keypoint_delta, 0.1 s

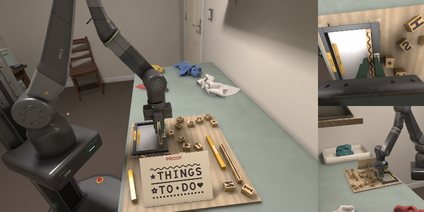R -39 478 573, 0 100 0, 100 0 7, 16. Base. Camera 519, -5 53 85, 100 9 0

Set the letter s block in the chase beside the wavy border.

R501488501491500499510500501 B500500500
